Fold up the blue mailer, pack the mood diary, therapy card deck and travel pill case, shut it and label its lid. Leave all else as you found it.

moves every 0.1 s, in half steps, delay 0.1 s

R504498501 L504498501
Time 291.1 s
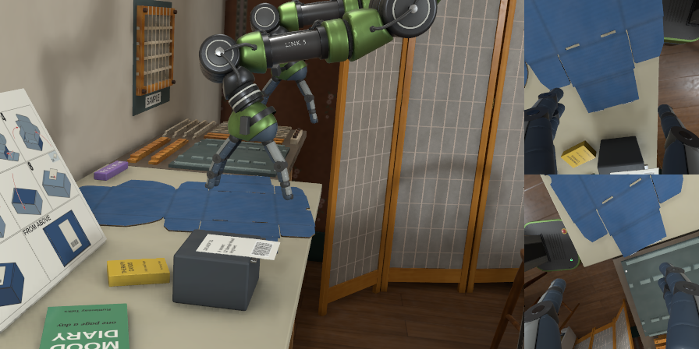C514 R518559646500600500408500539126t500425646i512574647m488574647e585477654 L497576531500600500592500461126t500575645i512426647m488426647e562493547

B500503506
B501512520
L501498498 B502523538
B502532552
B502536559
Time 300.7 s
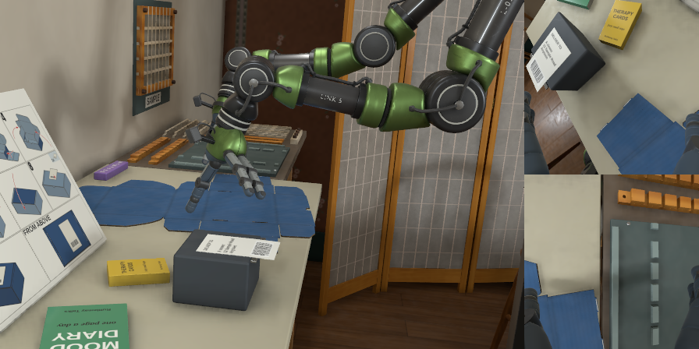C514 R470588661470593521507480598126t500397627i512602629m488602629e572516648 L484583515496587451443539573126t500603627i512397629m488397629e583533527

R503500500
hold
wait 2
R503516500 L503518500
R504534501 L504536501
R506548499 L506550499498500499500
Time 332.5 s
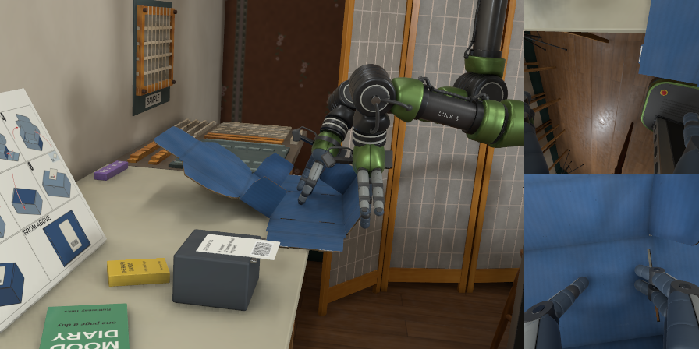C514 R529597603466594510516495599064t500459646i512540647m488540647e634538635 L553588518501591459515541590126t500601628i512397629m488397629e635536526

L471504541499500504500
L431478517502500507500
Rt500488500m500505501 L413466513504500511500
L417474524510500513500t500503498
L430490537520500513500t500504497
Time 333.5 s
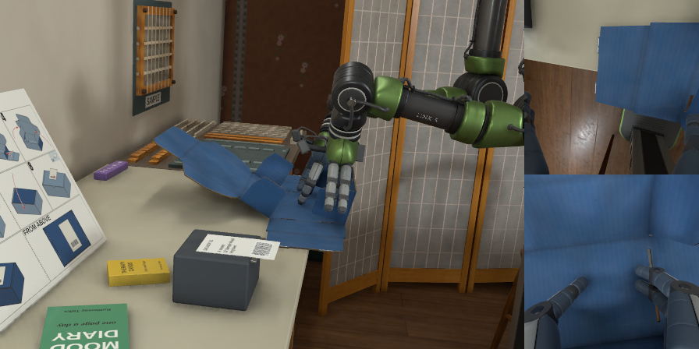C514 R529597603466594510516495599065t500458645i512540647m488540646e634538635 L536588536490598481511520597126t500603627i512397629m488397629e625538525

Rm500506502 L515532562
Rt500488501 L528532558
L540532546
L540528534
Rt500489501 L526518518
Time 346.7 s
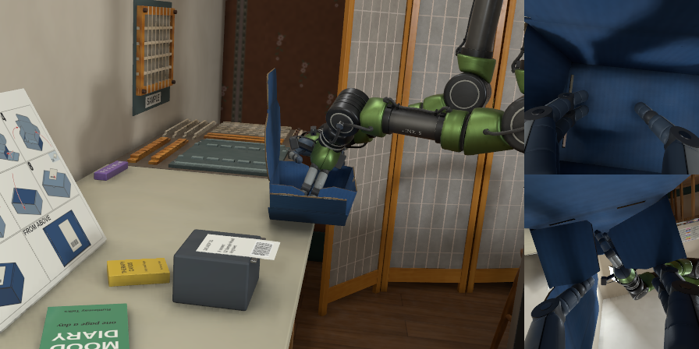C514 R535580620489509401598487488077t500466647i512560651m488561650e627538637 L527597582465594499510505599064t500541646i512460647m488460647e619538523

Ri500479501m500491500 Lm500493501
Ri500489499m500491499
hold
hold
Lt500514500
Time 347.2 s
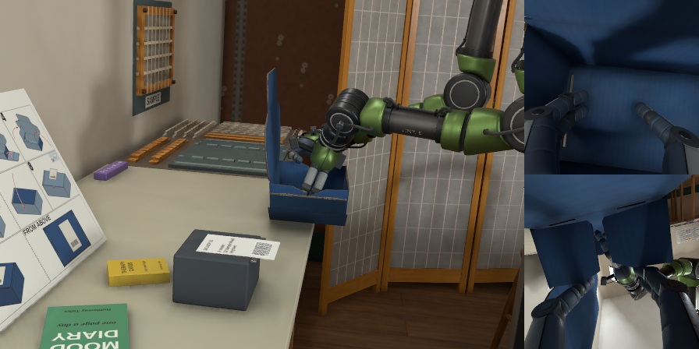C514 R535580620489509401598487488060t500466647i512539652m488548650e627538637 L527597582465594499510505599064t500541646i512460647m488460647e619538523

Lm500492500
hold
L501520498t500521499i500493500m500484500
L500504503t500532496i500484500m500474498
L498482509498500499500t500543493i500477500m500464496
L494454518504504501500t500545488i500476500m500469496
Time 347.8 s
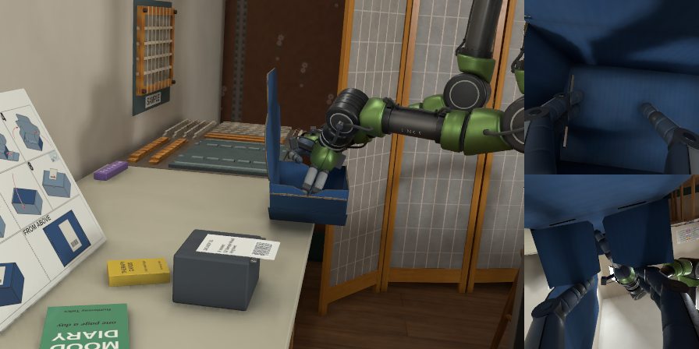C514 R534581620489509401598487488059t500467647i512540651m488547649e627538637 L527597581466594499510505599095t500559645i512451647m488443646e619538523

Rm500492498 L490420523511504506500t500523494i500476498m500483498
L494396521508504509500t500501501i500484497m500496500
Rt500499500m500492498 L500384503506502512500t500490506
Ri500498500 L499380472502500514500t500489506m500503501
R501502498i500495499 L496398434502500514500
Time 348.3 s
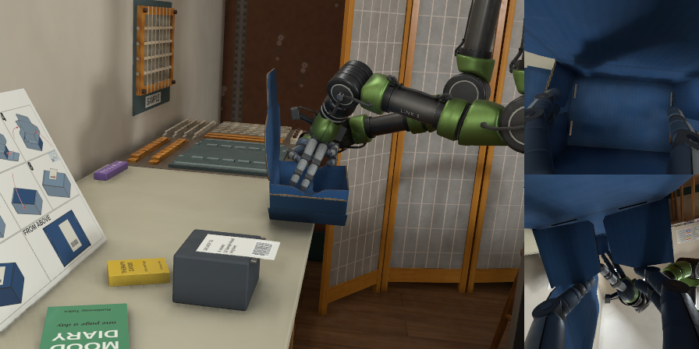C514 R534581620489508401598487488055t500468647i512540651m488539647e628538637 L525580585461592504512501599126t500583641i512423645m488421644e619538523

Ri500493499 L492428397502500514500
L492462374503498510500
L492484361502494507500
L494498358505490504500
L500506358509484502500
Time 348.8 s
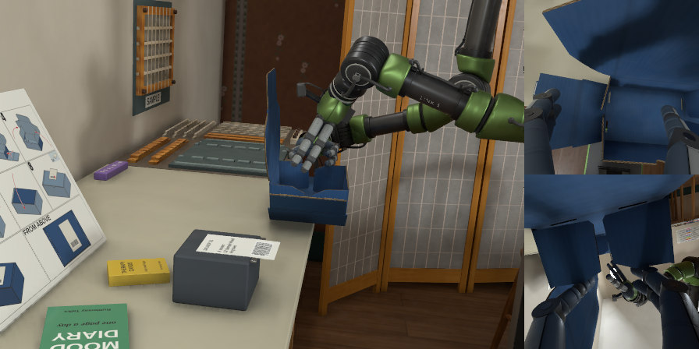C514 R534581620489509401598487488052t500467647i512535650m488538647e628538637 L523568560454589506510499599126t500579643i512423644m488422644e629537523

L506514357514480498500
L508518357519476495500
L511522356523474493500
L514526356529472492500
L517534358532468492500
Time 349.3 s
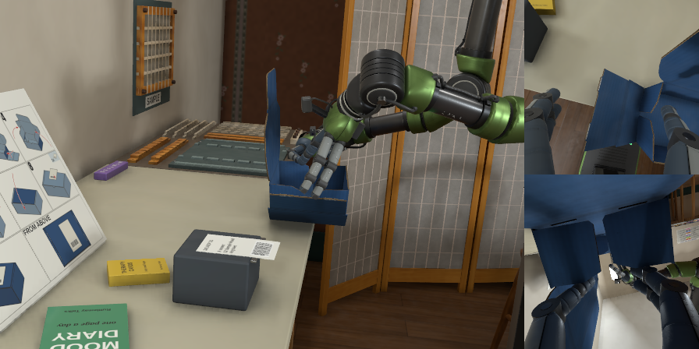C514 R534581620489509401598487488052t500467647i512535650m488538647e628538637 L524571530456589512494484598126t500579644i512423644m488422644e631536531

L519542362536466490500
L522554375537464488500
L525570400534464483500
L524586437529470482500
L516596477525482484500
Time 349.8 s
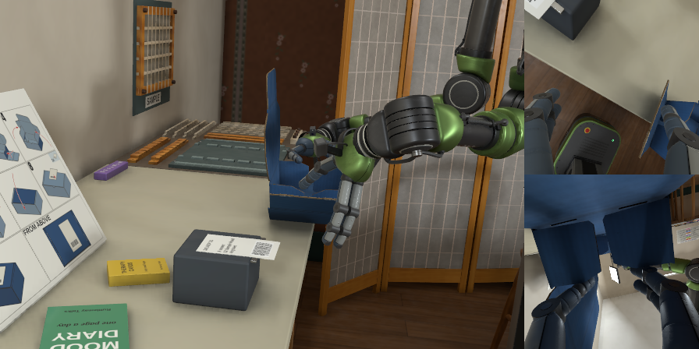C514 R534581620489509401598487488052t500467647i512535650m488538647e628538637 L528583507460588524469462587126t500579644i512423644m488422644e622538533

L509586515520494490500
L507554546515500497500
L505524555
L505506542
hold
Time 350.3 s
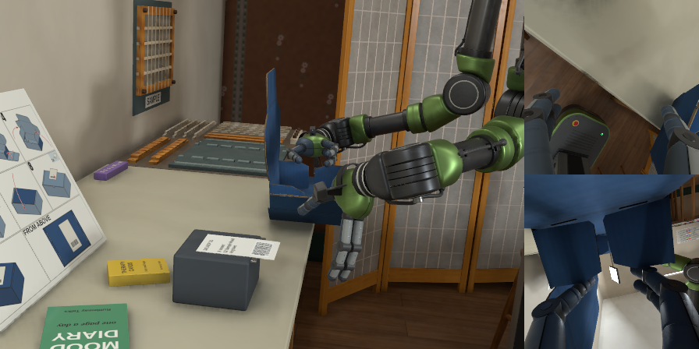C514 R534581620489509401598487488052t500467647i512535650m488538647e628538637 L529594513462587532466454582126t500579644i512423644m488422644e622538533

hold
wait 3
L503498500
hold
hold
L503500500
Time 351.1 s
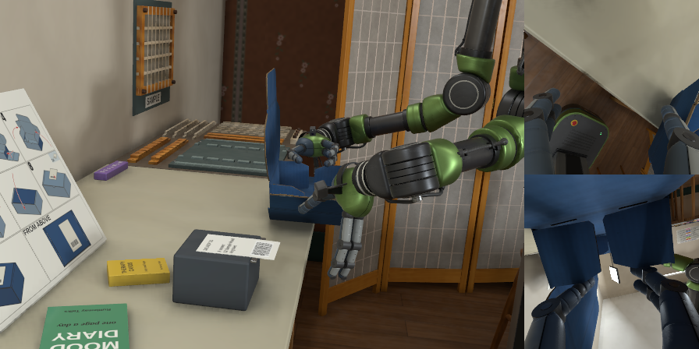C514 R534581620489509401598487488052t500467647i512535650m488538647e628538637 L529594514462587532466454582126t500579644i512423644m488422644e624537533

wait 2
R501502498500500503500 L500484510499504502500t500492502i500505502m500506502
R501504498 L494468521498512503500t500487502i500510502m500511502
R503504500501500506500 L481452531494528508500t500489501
R502506501501500506500 L467444535491544511500t500487500i500513501m500513501
R502504501501500506500 L455440541490554513500t500488500i500513500m500513500
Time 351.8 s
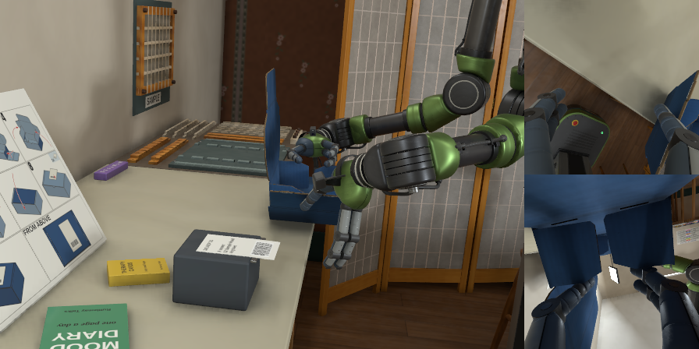C514 R534581620489509401599490488052t500467647i512534650m488538647e627538637 L528588518463587534474455586118t500567645i512432646m488433646e622538532

L453442547489558514500t500488500i500512500m500512500
Ri500501500 L454444553489558514500t500488500i500512500m500512500
R503504500i500502500 L459448559487556513500t500488500i500513500m500512500
L471460566491546511500t500488500i500513500m500512500
L484474572497532508500t500488500i500512500m500512500
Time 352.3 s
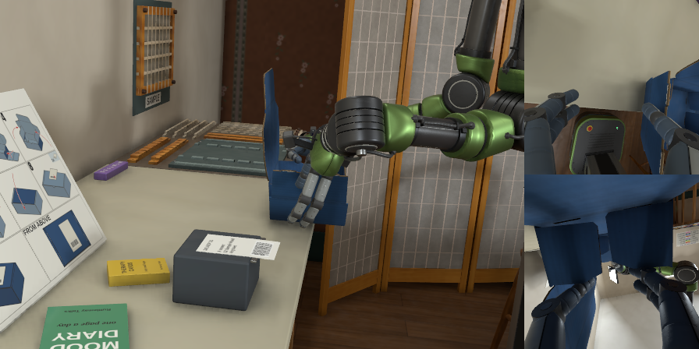C514 R534581620489509401599492488051t500467647i512533650m488538647e627538637 L519578527469586540511462592084t500550646i512449646m488449647e613538525

L499488573502518504500t500488500i500512500m500512500
L506494573504508501500t500495500i500512500m500512500
L510496574506504499500t500495500i500505500m500505500
L512496573507502501500t500497500i500505500m500505500
L510498569t500492499i500504500m500504500
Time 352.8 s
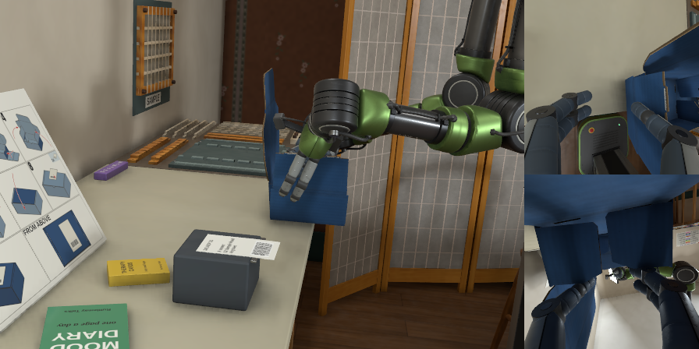C514 R534581620489509401599492488051t500467647i512533650m488538647e627538637 L518575544473586544526462589054t500536646i512465646m488465647e613538526

R504504501 L511500564t500484496i500512498m500512498
R506504502 L510502561t500479494i500516497m500516497
R509506502 L510504559t500505501i500498500m500499500
R509506502500500497500 L510510559t500514503
R509506502 L510516559t500520504m500490502
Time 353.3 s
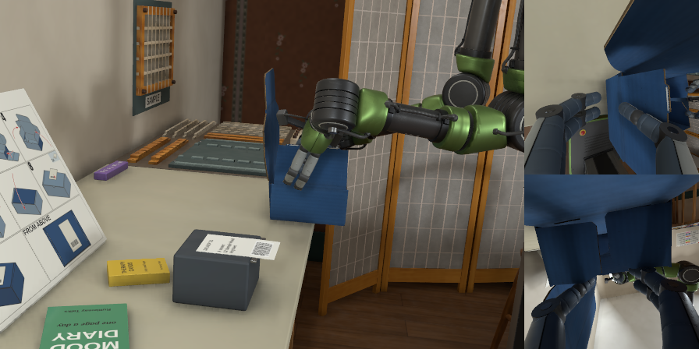C514 R534581620489509401599492488051t500467647i512533650m488538647e627538637 L520575556473585546526461588024t500519642i512478645m488478645e616538526

R509506502 L510522556t500515502
R506506502 L509526553503502500500t500513502
R504508501 L507526543t500511501
L504526534502500501500t500510501
R503510500 L503528522492496507500t500505501
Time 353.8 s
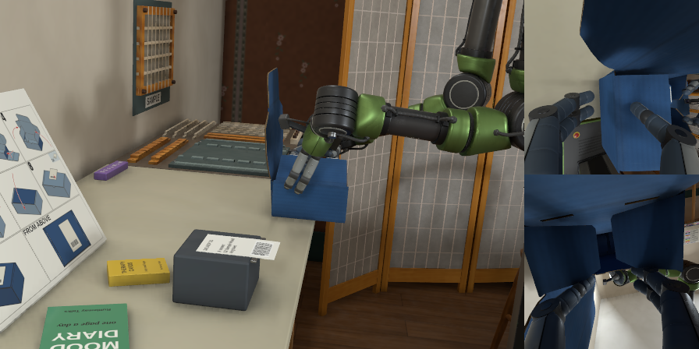C514 R535581620489508401599491488053t500467647i512536650m488538647e628538637 L522579567473584547527460588054t500538646i512468646m488468647e618538526

L502532517482492514500t500502501
L503536512471486521500t500499500
L503540510466484527500t500496500
L502542507465482528500t500494500
L501542506468482528500t500494500
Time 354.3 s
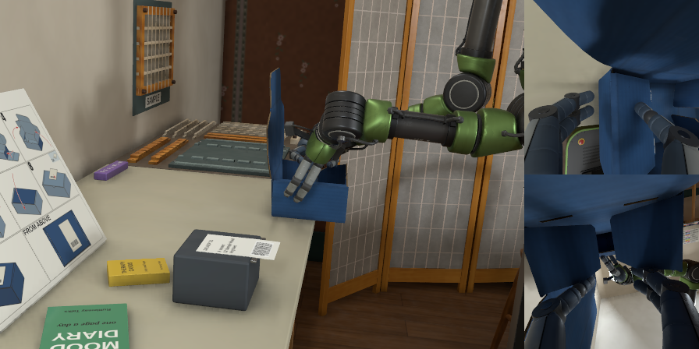C514 R536581621489508401599490488052t500468647i512536650m488538647e628538637 L522586570460586532524476594056t500540646i512468646m488468647e626537524

L499540504471480528500t500494500
L499536504475482526500t500494499
L499524502482488519500t500494499
Lt500495499
L500504500496498505500t500496499
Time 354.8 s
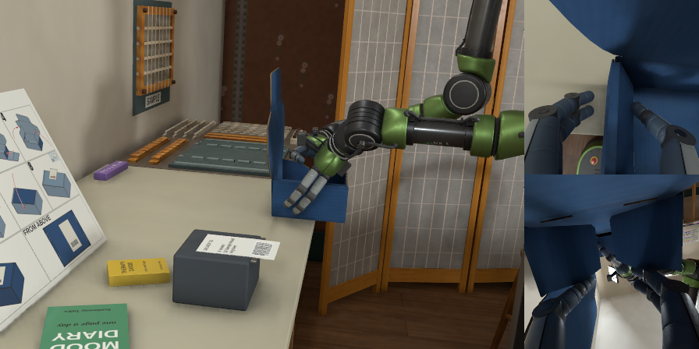C514 R536581621489508401599490488052t500468647i512536650m488538647e628538637 L522593571443582511515497599049t500534645i512468646m488468647e632536520

Lt500497500
hold
hold
hold
Lt500499500
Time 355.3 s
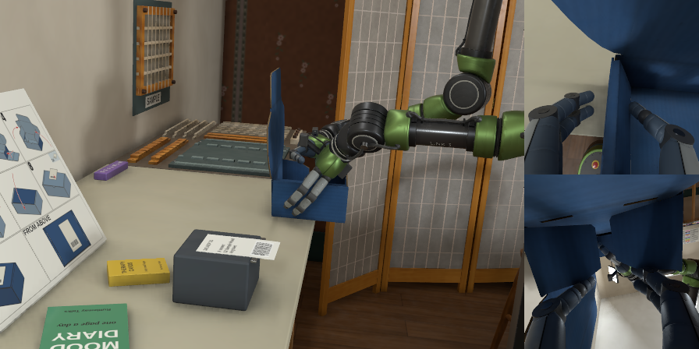C514 R536581621489508401599490488052t500468647i512536650m488538647e628538637 L522593570442581510514498599047t500532645i512468646m488468647e632536519

Li500503500m500503500
Lt500499500i500504500m500505500
L498500499499500502500t500500501i500504500m500505500
Lt500501500i500504500m500505500
Lt500499500i500504500m500505500
L500502497499500502500t500499500i500504501m500505500
Lt500499500i500504501m500505500
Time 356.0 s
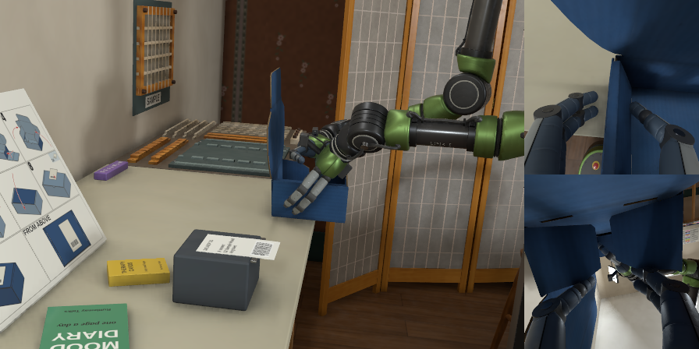C514 R536581621489508401599490488052t500468647i512536650m488538647e628538637 L522593570441580510514498599042t500533646i512474646m488476647e632536519

L500502497496500502500i500505500m500505500
Li500506500m500505500
Li500506500m500505500
Li500505500m500505500
L501500498506500499500i500506500m500505500
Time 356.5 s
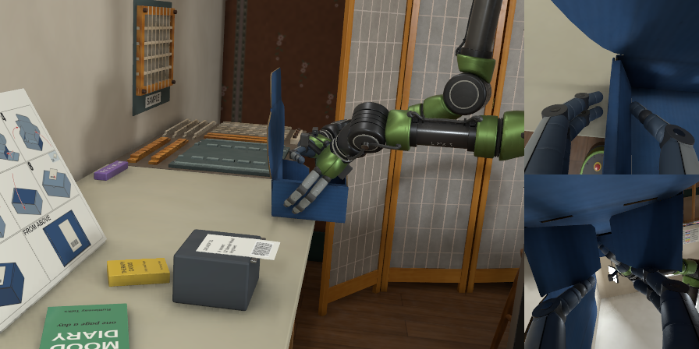C514 R536581621489508401599490488052t500468647i512536650m488538647e628538637 L522593570441580509514500599035t500533646i512481647m488482647e632536519

L500500497513500500500i500506500m500505500
L500500497520500498500i500506500m500505500
L498498496522500497500i500506500m500505500
L500498497521500499500i500506500m500505500
L498496496517500498500i500506500m500501500
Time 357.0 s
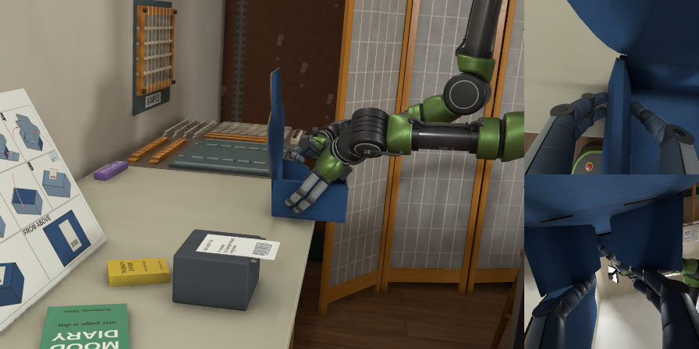C514 R536581621489508401599490488052t500468647i512536650m488538647e628538637 L522593570442579518514488598029t500534646i512488647m488487647e633536521

Lt500494499i500504498m500505498
L497498500506500499500t500480494i500513493m500515493
Lt500467488i500521488m500524488
Lt500467485i500524486m500527485
Lt500477489i500525486m500528485
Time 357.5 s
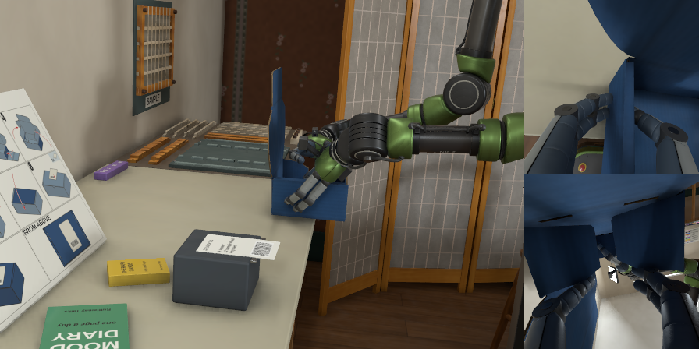C514 R535581620489508401599490488053t500468647i512538650m488538647e628538637 L521593569442579522514483598005t500517641i512496644m488494644e633536521

Lt500481492i500523488m500527486
L505500504497500500500
L505502507489500501500
L504504508483500502500i500522487
L504506508479500504500
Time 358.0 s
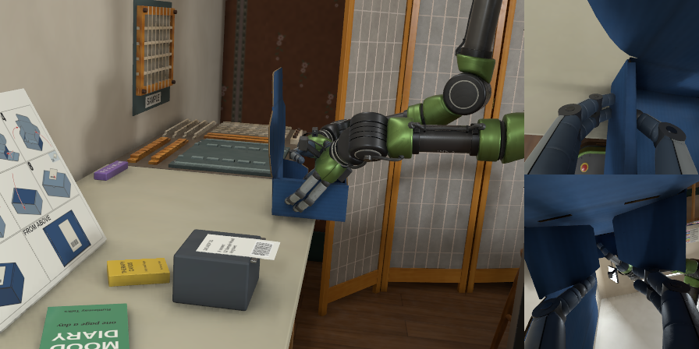C514 R535581620489508401599490488053t500468647i512538650m488538647e628538637 L521594569442579517514488598004t500517642i512498645m488496645e633536521

L504504508480500502500
hold
hold
hold
L503504505
